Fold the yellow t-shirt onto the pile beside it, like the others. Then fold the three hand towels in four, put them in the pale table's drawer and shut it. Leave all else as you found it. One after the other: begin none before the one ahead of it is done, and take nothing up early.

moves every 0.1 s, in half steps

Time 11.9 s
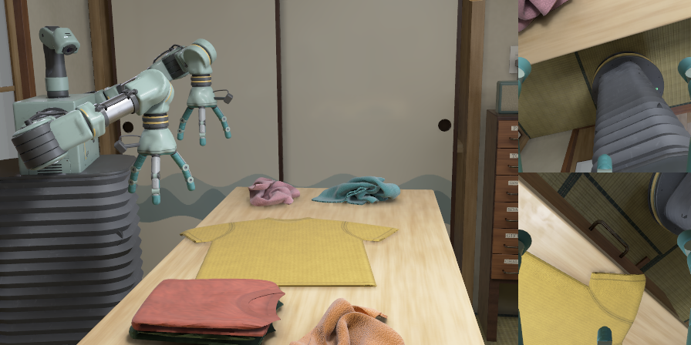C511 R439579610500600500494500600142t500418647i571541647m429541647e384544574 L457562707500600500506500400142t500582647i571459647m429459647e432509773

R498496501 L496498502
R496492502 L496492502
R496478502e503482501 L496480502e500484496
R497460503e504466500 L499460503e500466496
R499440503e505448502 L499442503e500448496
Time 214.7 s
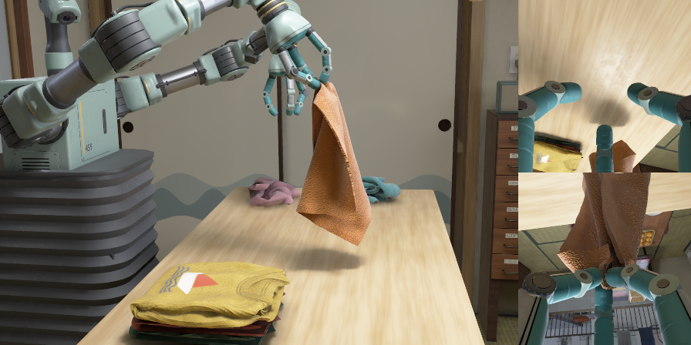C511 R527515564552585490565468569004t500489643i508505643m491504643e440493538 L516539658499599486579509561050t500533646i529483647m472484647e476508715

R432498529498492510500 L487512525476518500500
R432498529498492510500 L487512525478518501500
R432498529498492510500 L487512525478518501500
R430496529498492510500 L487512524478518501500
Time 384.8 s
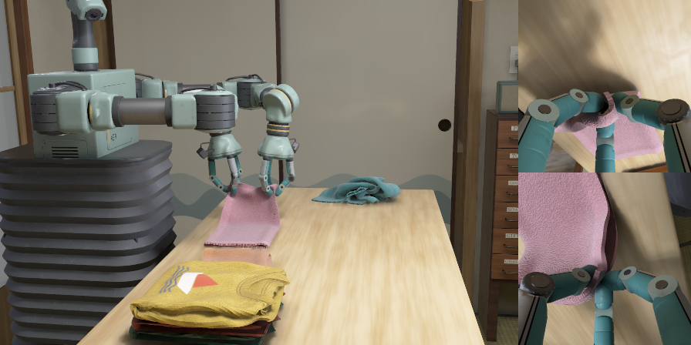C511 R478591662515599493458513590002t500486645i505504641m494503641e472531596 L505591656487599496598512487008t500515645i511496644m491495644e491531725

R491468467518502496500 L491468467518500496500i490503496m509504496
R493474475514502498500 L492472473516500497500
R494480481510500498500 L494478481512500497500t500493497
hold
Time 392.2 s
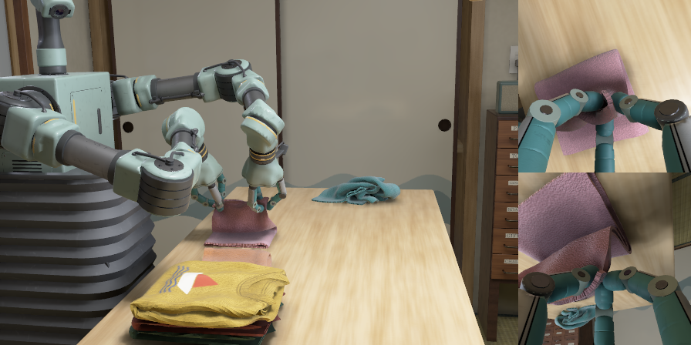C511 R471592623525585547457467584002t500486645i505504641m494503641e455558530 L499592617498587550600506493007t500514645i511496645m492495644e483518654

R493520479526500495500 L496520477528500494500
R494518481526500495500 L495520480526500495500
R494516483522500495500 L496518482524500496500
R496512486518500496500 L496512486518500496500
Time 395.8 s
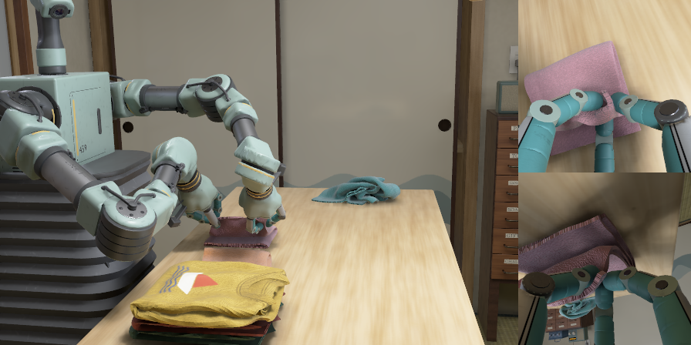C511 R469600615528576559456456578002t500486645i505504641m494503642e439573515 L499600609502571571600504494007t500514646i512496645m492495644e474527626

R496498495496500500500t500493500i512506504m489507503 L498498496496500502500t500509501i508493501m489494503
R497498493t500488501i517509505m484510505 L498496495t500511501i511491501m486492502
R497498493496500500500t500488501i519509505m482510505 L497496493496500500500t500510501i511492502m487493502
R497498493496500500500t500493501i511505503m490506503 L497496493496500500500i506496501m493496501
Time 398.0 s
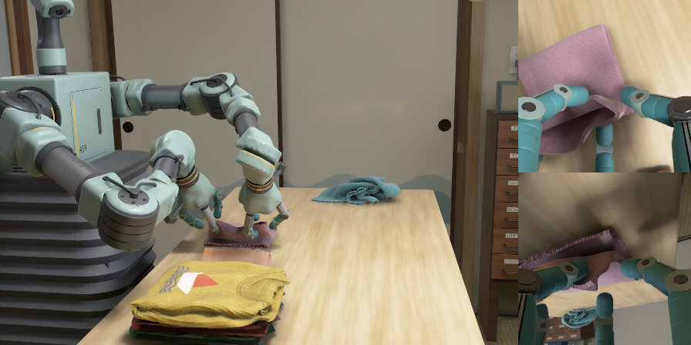C511 R468599609526582551456463582037t500474646i523513647m478513647e441568513 L498600605500580560600505494036t500526646i523487647m477487647e476526631

R492490493490500502500 L495488509472500506500
R491490491487502501500 L493490510468500506500
R490488487486502502500 L494490511466500507500
R491486484484502503500 L494490511461500507500
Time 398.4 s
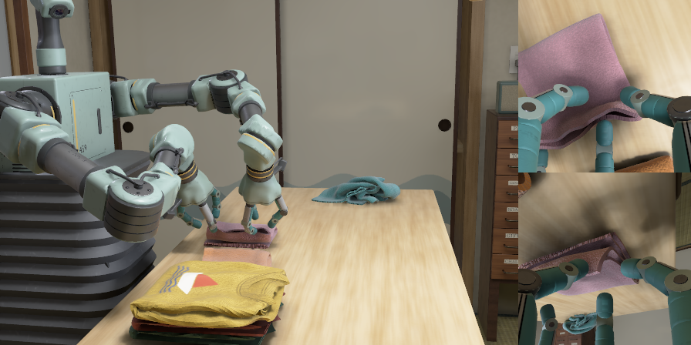C511 R467598608525585546457468584037t500474646i523513647m478513647e443564514 L497599605497589546599507492036t500526646i523487647m477487647e481524643

R491484484484500503500e521456504 L495490513459498507500e522522598
R489482485482500504500 L496494515458498508500
R486478484480500505500 L495498518458500508500
R486474484480500505500 L495502522459500507500
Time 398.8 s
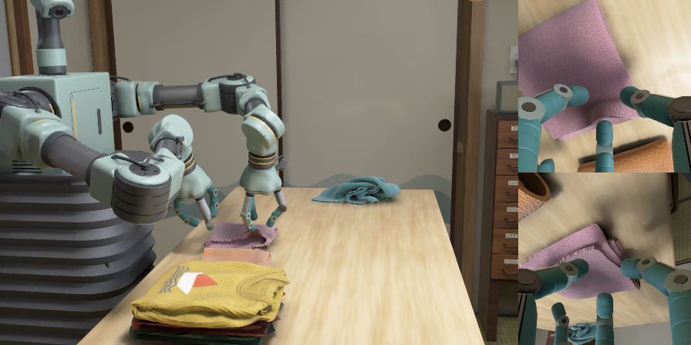C511 R465596604524590537458475587037t500474646i523513647m478513647e447556515 L497598607492597525599510491036t500526646i523487647m477487647e485528660

R487470482479500503500 L495504524459500507500
R485468481477500504500 L495508524459500507500
R486468480477500504500 L496512520458500508500
R485468481478500505500 L495514518458500508500
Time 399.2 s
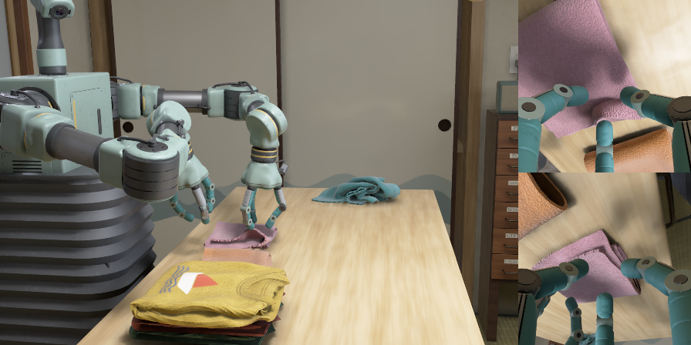C511 R463591601522594526458485590037t500474646i523513647m478513647e451547517 L496600610488599501599512488036t500526646i523487647m477487647e485535677

R486470478480500505500 L494516511461500507500
R484472474484500503500 L495518504465500505500
R484476474486500502500 L495516494473500503500
R486480473490500502500 L494512487479500503500
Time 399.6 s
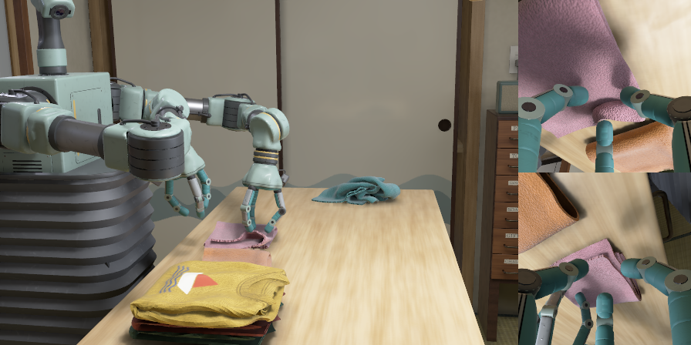C511 R461587597520597516458493591037t500474646i523513647m478513647e453539518 L496603610485597481598513486036t500526646i523487647m477487647e482544688

R487484475492500501500 L493506479
R489486476494500501500 L491502471
R489490476494500501500 L490498463498500501500
R490492478494500501500 L491498456
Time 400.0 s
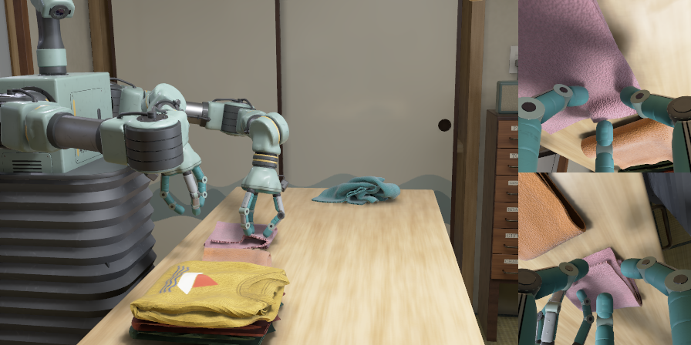C511 R459585593519597512458497591037t500474646i523513647m478513647e453536517 L495604607484596476598513485036t500526646i523487647m477487647e482547687

R491492480494500501500 L490496454
R493492484 L490498454
R493492484494500501500 L490496458
R493492485 L492498462
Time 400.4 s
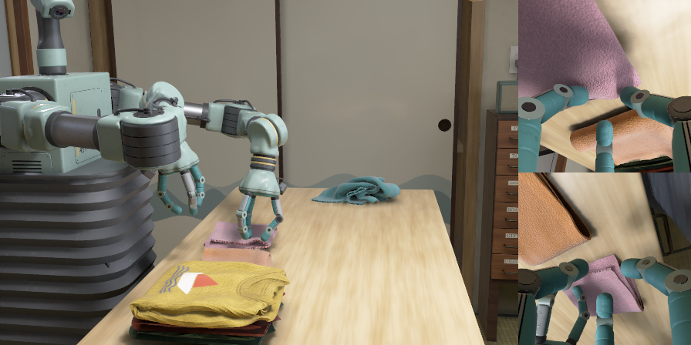C511 R458584589519598509458500591037t500474646i523513647m478513647e452534515 L493604598483596476598513485036t500526646i523487647m477487647e483547680

R494492487495500502500 L492494468502500499500
R495492489495500502500 L496488476505500498500
R496492491494500501500 L496480482508500499500
R497494493494500501500 L498470486510500498500
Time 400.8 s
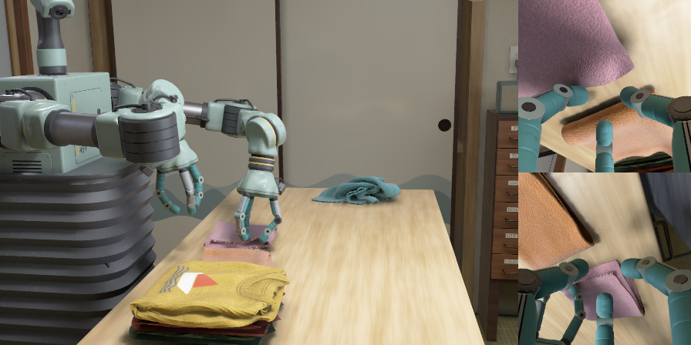C511 R458583587517598506458502591037t500474646i523513647m478513647e452532515 L493603594484596478598513485036t500526646i523487647m477487647e484545675

R498494495 L500466489508498499500
R498494495496500502500 L500464491508498499500
R496494495496500500500 L499468494508500499500
L499472492
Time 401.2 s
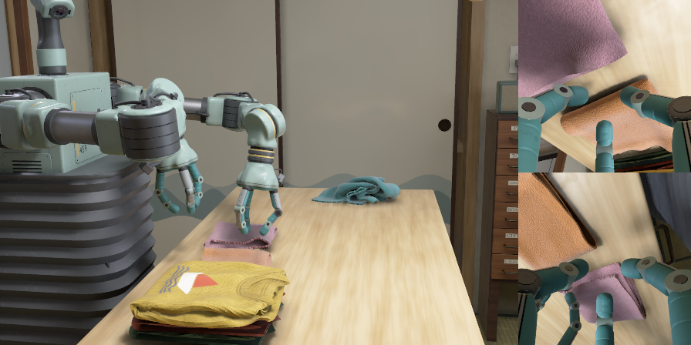C511 R457582586517599503458504591037t500474646i523513647m478513647e452531515 L493598592485597483598513487036t500526646i523487647m477487647e485540670

R497496497 L499476494506500499500
R497496499498500501500 L500482496
L499486498
hold
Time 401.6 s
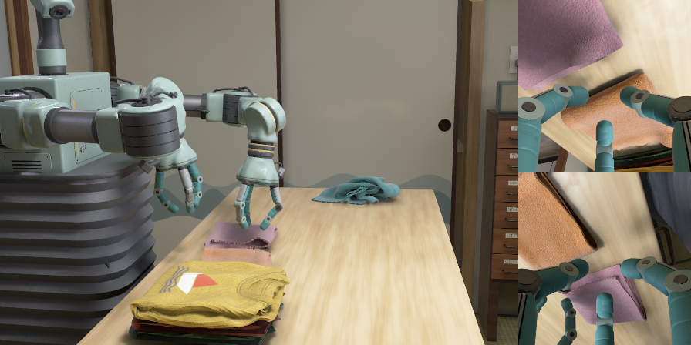C511 R457582585517599502458505591037t500474646i523513647m478513647e452530515 L493595591485598486598513487036t500526646i523487647m477487647e485537668

hold
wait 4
L497496499
hold
hold
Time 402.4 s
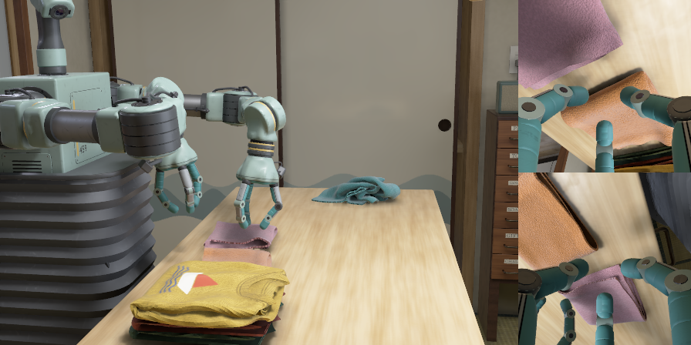C511 R457582585517599502458505591037t500474646i523513647m478513647e452530515 L493594591485598485598513487036t500526646i523487647m477487647e485537668

L498498501
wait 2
B500503500
B500511500
B500524500
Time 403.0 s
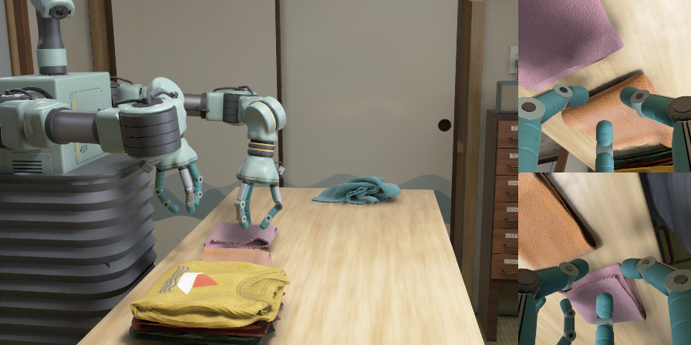C511 R457582586517599502458505591037t500474646i523513647m478513647e452530517 L493594592485598486598513487036t500526646i523487647m477487647e485537669

B500537500
B500549500
B500558500
B500565499
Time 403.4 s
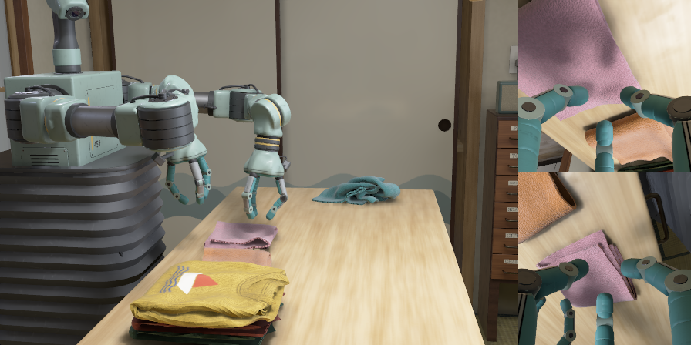C511 R461582608517599502458505591037t500474646i523513647m478513647e456530535 L497594613485598485598513487036t500526646i523487647m477487647e488537687

R497498499 B500569499
B500570499
B500569500
B500565500
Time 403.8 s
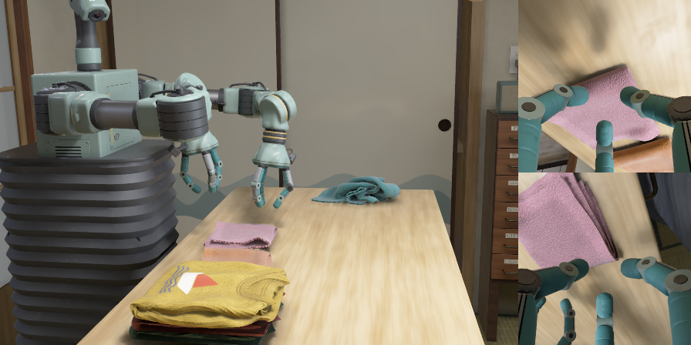C511 R466582634517599502459505591037t500474646i523513647m478513647e460530561 L502594640485598485598513487036t500526646i523487647m477487647e494537713

B500559500
B500550500
B500539500
B500527500
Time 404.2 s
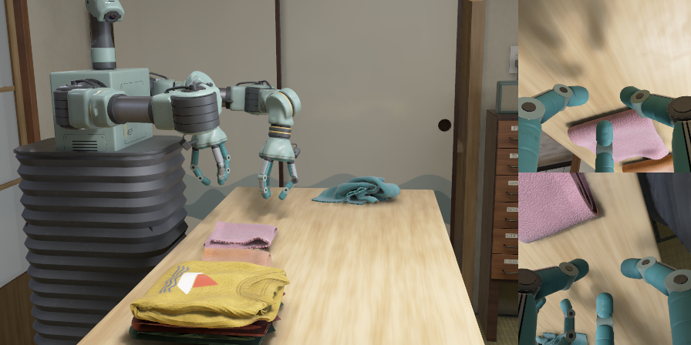C511 R470582654517599501459506591037t500474646i523513647m478513647e464530581 L506594659485598485598513487036t500526646i523487647m477487647e497537734

B500514500
B501509500
B503517500
B506533500
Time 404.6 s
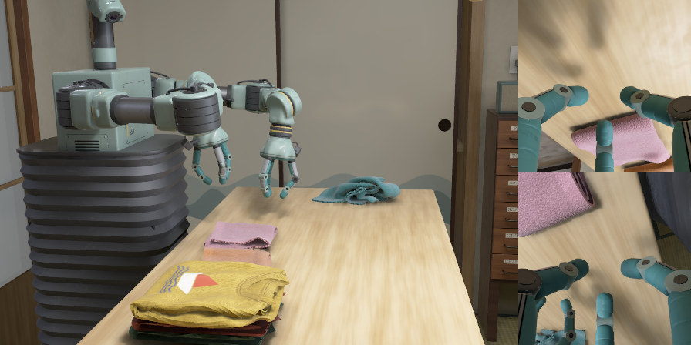C511 R471582657517599503459505591037t500474646i523513647m478513647e465530587 L507594662485598486598513487036t500526646i523487647m477487647e499537739

B509548500
B511557501
B511560501
B510557501
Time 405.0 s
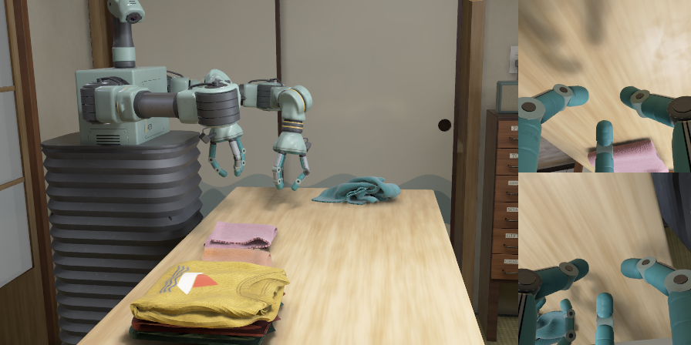C511 R480582682516599501458506591037t500474646i523513647m478513647e474530608 L516595687485598485598513487036t500526646i523487647m477487647e506537761

B509548500
B507534500
B503517500
hold
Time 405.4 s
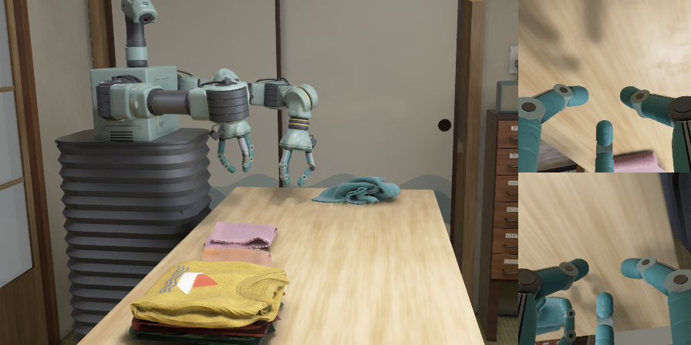C511 R485582692516599501458506591037t500474646i523513647m478513647e479530621 L520594698485598485598513487036t500526646i523487647m477487647e512537774

hold
hold
hold
L501498508500500500500
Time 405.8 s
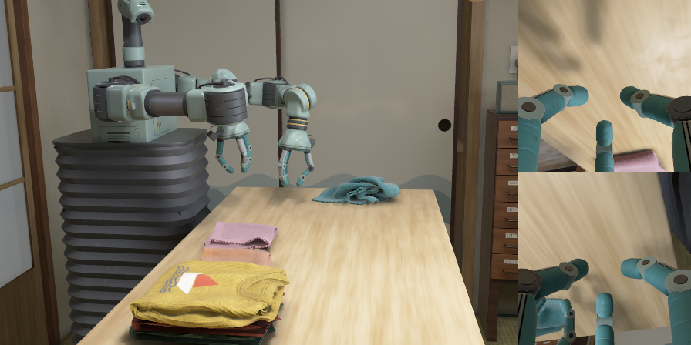C511 R484582691517599502458505591037t500474646i523513647m478513647e479530621 L520594696485598486598513487036t500526646i523487647m477487647e512537774

L501498506
hold
hold
hold
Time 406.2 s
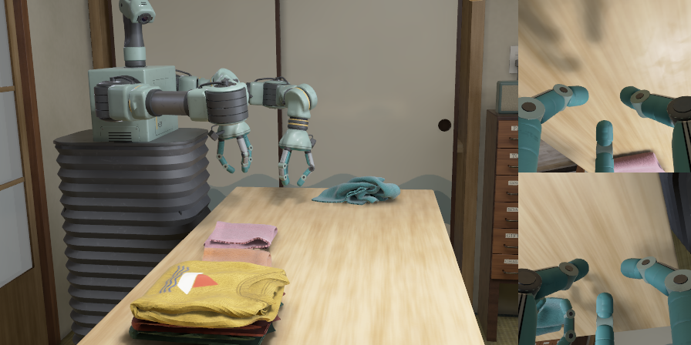C511 R484582691517599502458505591037t500474646i523513647m478513647e479530621 L520594697485598486598513487036t500526646i523487647m477487647e512537774

hold
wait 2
R502496504500502500500t500495500i504502500m496502500 L500494509501504497500t500505500i504498500m496498500
R506496504500504500500 L501490517502508495500
R513494505502508499500 L503484531502514490500
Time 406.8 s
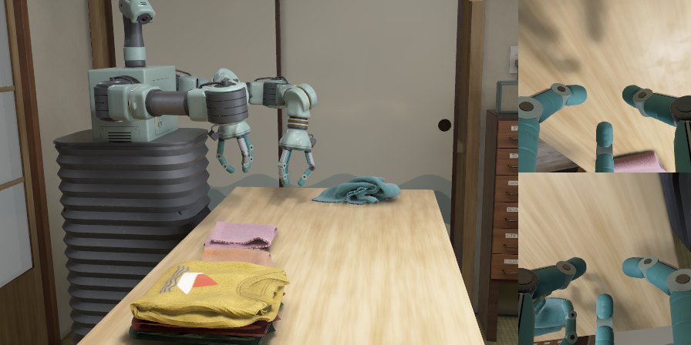C511 R484582691517599502459505591043t500470647i525515647m475515647e479530621 L520594698486598487598512485042t500529647i525485647m475485647e512536774

R519492507502512499500 L505478546503518488500
R525490511504516500500 L509472559504524485500
R528488514504518500500 L512466571507530481500
R531488515504520500500 L513462577508534479500
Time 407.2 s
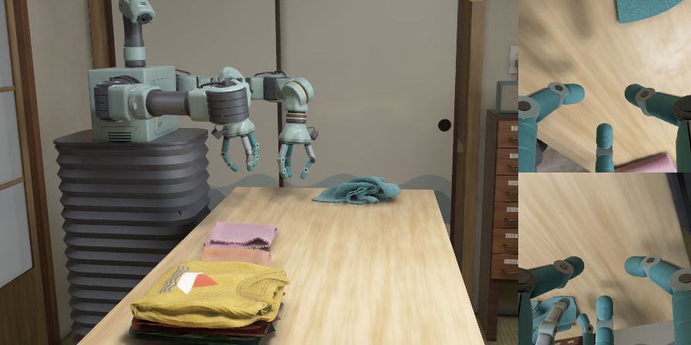C511 R488581693517599502466503594046t500469647i527515647m474515647e479530622 L522590706493599490596505473045t500531647i526485647m473485647e512531781

R533488514504522500500 L512462580508536479500
R534488513504522500500 L512462580508536479500
R536488512504522500500 L512464580508534479500
R536488512504522498500 L513466577507534477500
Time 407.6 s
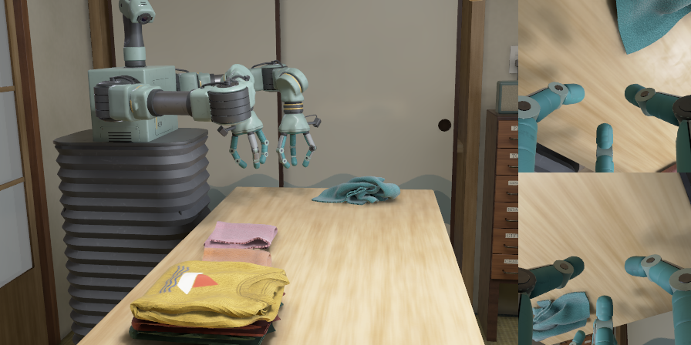C511 R494579695517599503478501598046t500469647i527515647m474515647e480530624 L525584719504600495589494454045t500531647i526485647m473485647e510523792

R538490511504522498500 L513470573507534477500
R541492512504522498500 L512474569508536479500
R547494512506522499500 L512476565508538479500
R551496512508524499500 L514480560509538481500
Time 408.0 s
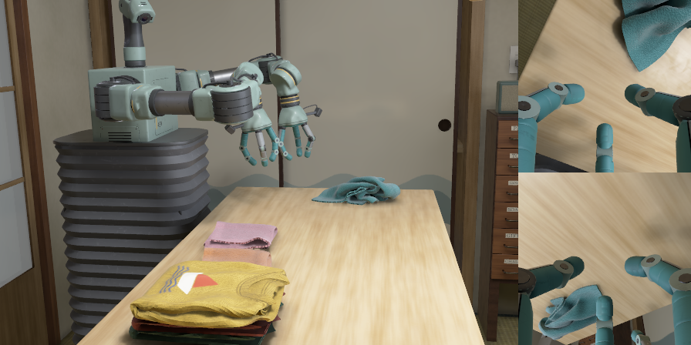C511 R500578696517598503489499599046t500469647i527515647m474515647e482530627 L528580730514599496578487439045t500531647i526485647m473485647e507517803

R558498511509526496500 L516482554508540483500
R562498511509528496500 L518486549509540485500
R567498512511528495500 L519486546509542485500
R571498512511528495500 L520488544509540485500
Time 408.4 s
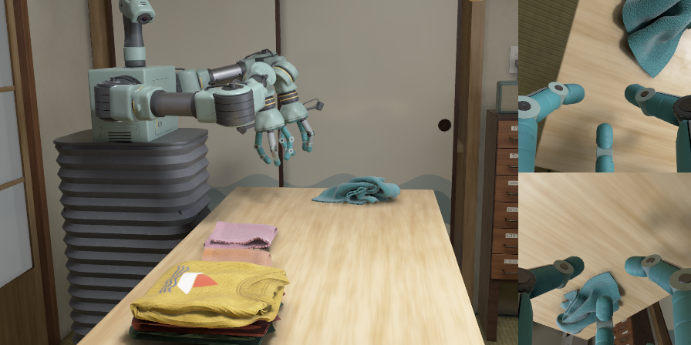C511 R512578699519598505506494600046t500469647i527515647m474515647e483532629 L531578740524597496558483421045t500531647i526485647m473485647e503514811

R571498512511526495500 L519488542508540483500
R564498511509524496500 L519490537509536485500
R554498508508520494500 L515490533508532488500
R540498506506516495500 L512492526505524491500
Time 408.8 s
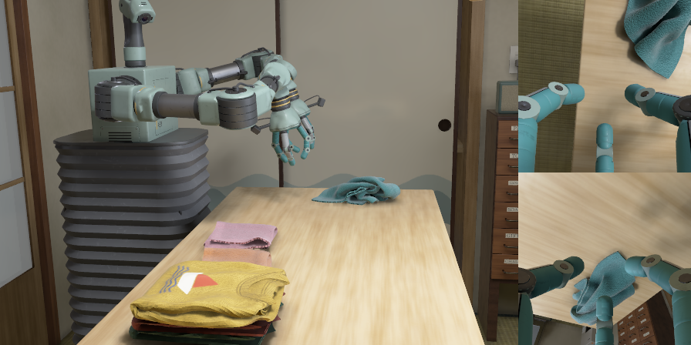C511 R522578700522597507519488598046t500469647i527515647m474515647e484534632 L535577746530595495540482410045t500531647i526485647m473485647e500513818

R528498503505512496500 L506492519504518494500
R516496502 L502494510502510495500
R506496499502504499500
hold
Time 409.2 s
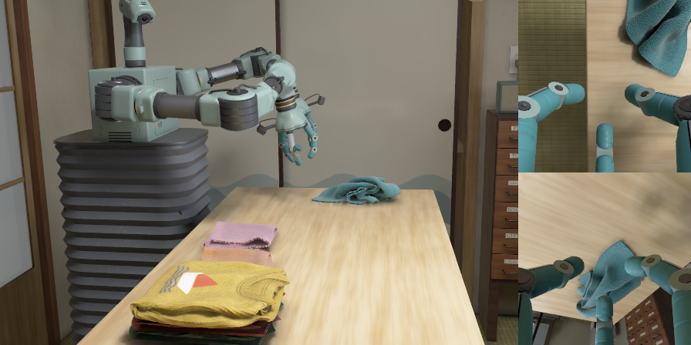C511 R527578701524597508525486596046t500469647i527515647m474515647e485535634 L536576749534594493530483406045t500531647i526485647m473485647e498512820

L497498499
hold
R497498499
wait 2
R497498497 L497498497
hold
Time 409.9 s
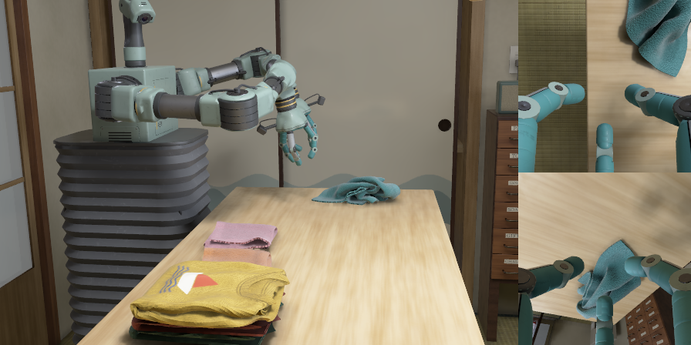C511 R527578701524597508525485596046t500469647i527515647m474515647e485535633 L536576749534594493530483406045t500531647i526485647m473485647e498512820

hold
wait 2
R498496495 L498498495498496501500
R497496488 L499500492499492503500
R496496482500498500500 L500502485497486503500
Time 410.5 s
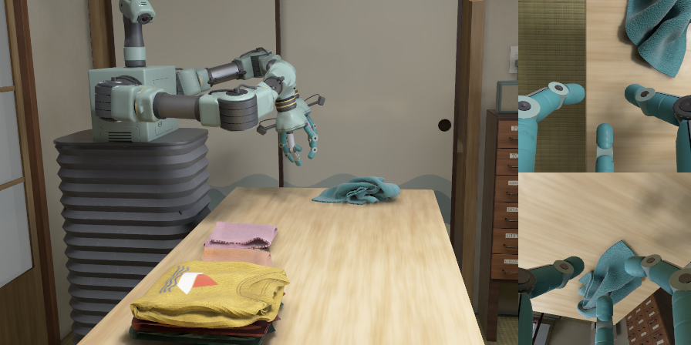C511 R527578700524597508525485596046t500469647i527515647m474515647e485535633 L536576749533594493532482407045t500531647i526485647m473485647e499513820

R496496476498496501500 L500504480498480505500
R495498469 L500508476496474506500
R496498462498496501500 L501510473494468507500
R494498457499496503500 L501514469493462510500
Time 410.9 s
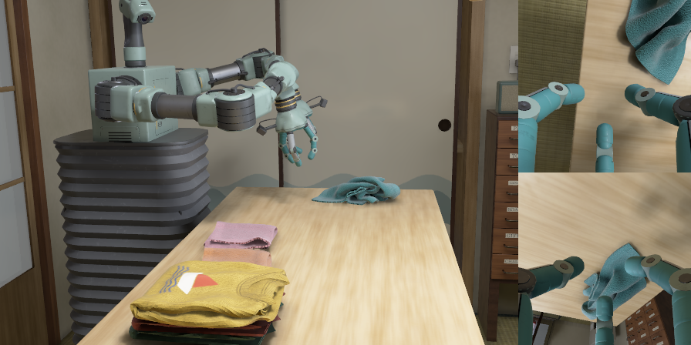C511 R527578696524597508524486596046t500469647i527515647m474515647e483535629 L537578745531595496544482412045t500531647i526485647m473485647e501514815

R494496452499496503500 L501514464492460510500
R493496450497496503500 L501514462492458510500
R492496449496496502500 L501514462492456510500
R493498450496494502500 L503514463493456510500
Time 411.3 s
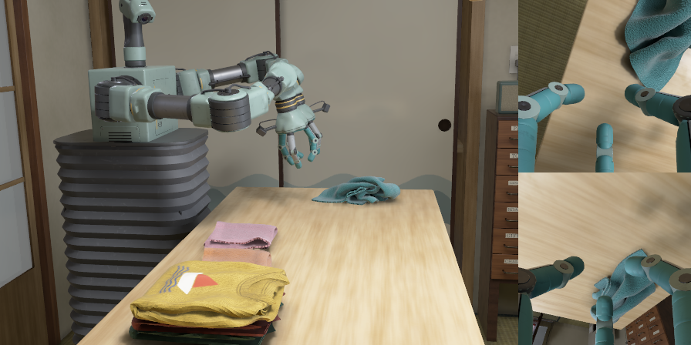C511 R526578688522597508522488597046t500469647i527515647m474515647e480534623 L537580740526597498565482426045t500531647i526485647m473485647e505516808

R494498452 L503516463493456510500
R495498454499494503500 L502518462492458510500
R495498456499496503500 L502520462492456510500
R496498458499494503500 L502520462491456509500
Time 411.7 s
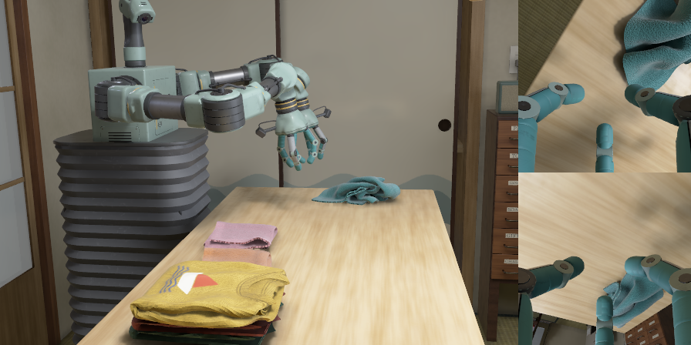C511 R526578680521598507519489598046t500469647i527515647m474515647e476534618 L538584733520598500582483446045t500531647i526485647m473485647e508520801

R497498460496492502500 L502522462493456508500
R498500461496490502500 L502524460494456507500
R501502462499488503500 L502528455496456506500
R501504464499488503500 L503530453496456506500
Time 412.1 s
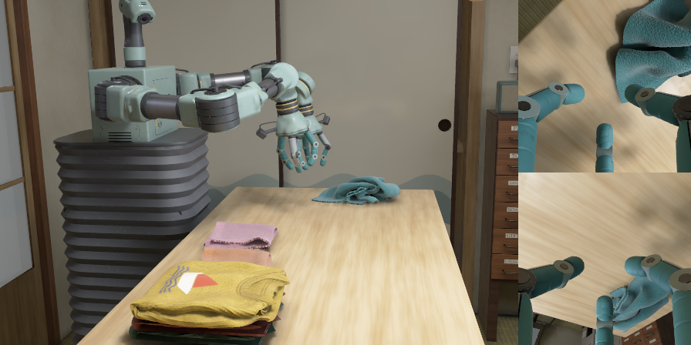C511 R525578674519598507514490599046t500469647i527515647m474515647e473533614 L538588727515599501594486469045t500531647i526485647m473485647e510524794

R501506464499488503500 L505532452496456506500
R502508466499488503500 L504536454494456507500
R501510469499486503500 L503538459494456507500
R504510470499486503500 L502542466494456507500
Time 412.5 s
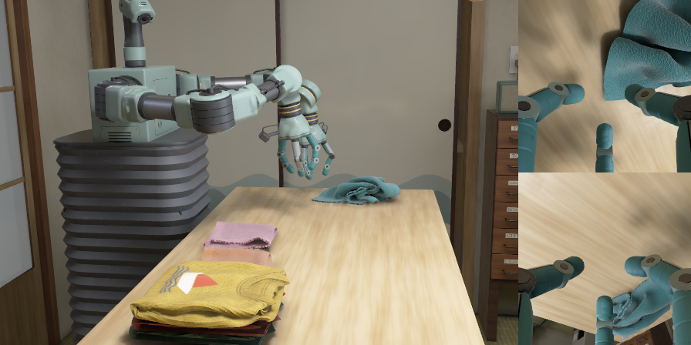C511 R526580668517598508507491599046t500469647i527515647m474515647e471533610 L539594719510599502599490494045t500531647i526485647m473485647e511530785

R503510472498486501500 L502542471496458506500
R505508476498488501500 L500544480498466505500
R502506479500490500500 L499544487497476503500
R502504484500492500500 L499542494498486501500
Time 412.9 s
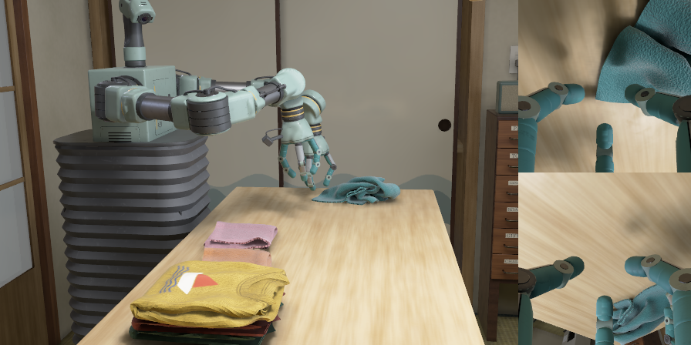C511 R527582663515598509499491600046t500469647i527515647m474515647e469534608 L540602714507600502599493515045t500531647i526485647m473485647e512536780

R501504488500492500500 L498538496498492501500
R501502493 L499530498
R502502495500496500500 L497524499
L498512501500498500500
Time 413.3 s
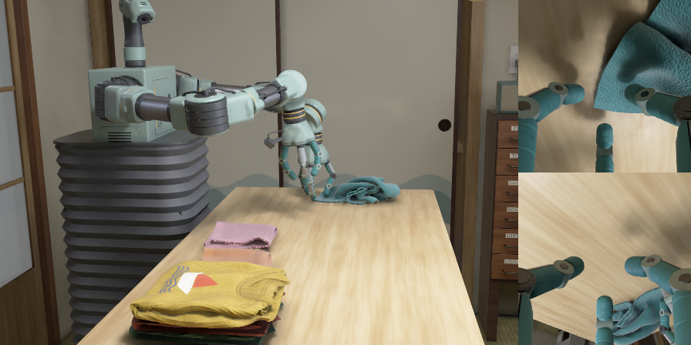C511 R527583661515598509496491600046t500469647i527515647m474515647e468534607 L540608714506600502598494519045t500531647i526485647m473485647e511541779

R499498498 L498504501
hold
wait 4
R497496503 L499498503
hold
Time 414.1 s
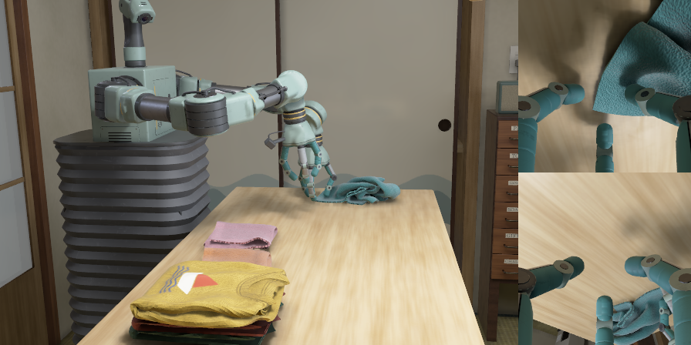C511 R528583661515598510495491599046t500469647i527515647m474515647e468534607 L540609714506600502598494519045t500531647i526485647m473485647e511541778

hold
L498500505
L498506505497500499500
L498508505
hold
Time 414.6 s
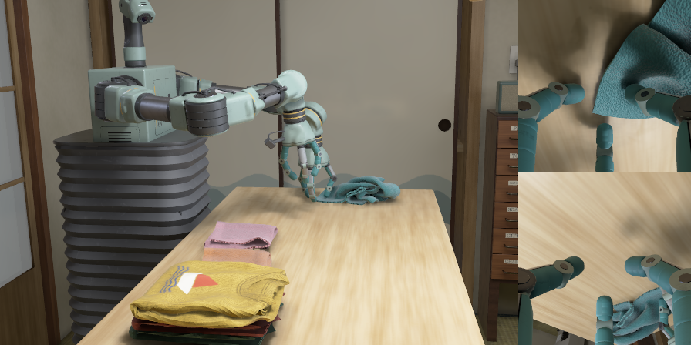C511 R528583661515598510495491599046t500469647i527515647m474515647e468534607 L540610714506600501598494519045t500531647i526485647m473485647e511542779

L499502503
L498502501
hold
L498502501
R499498503
hold
Lt500498499i498501499m503501499
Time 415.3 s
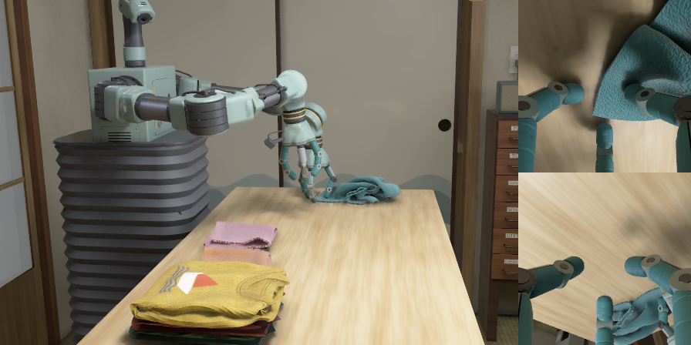C511 R528583661515598510495491599046t500469647i527515647m474515647e468534607 L540610714506600501598494520045t500531646i527485646m474485647e511542779

L501500502t500494499i493504498m508504498
L502500504t500489496i486508494m515508494
L502498504501500497500t500482493i478513489m522513489
L502498504t500479491i475514486m524514486
